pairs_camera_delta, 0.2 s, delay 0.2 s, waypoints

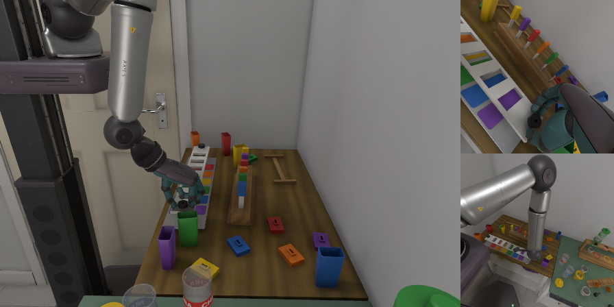R -120 123 735, -1 91 41, 96 -11 27, 28, tips 15 25 124, 24 68 125, 6 69 125, -10 40 66, -21 39 60. Camera 493, 1 -91 -42

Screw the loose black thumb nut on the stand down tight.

position x=-1 y=+2 z=-2 rotation rx=+0.7 ry=-49.8 rz=-22.4 grip=+1 thumb thumb_x=+0 thumb_y=+0 thumb_z=+0 index index_x=+0 index_y=+0 index_z=+0 middle middle_x=+0 middle_y=+0 middle_z=+0 ring ring_x=+0 ring_y=+0 ring_z=+0 little little_x=+0 little_y=+0 little_z=+0
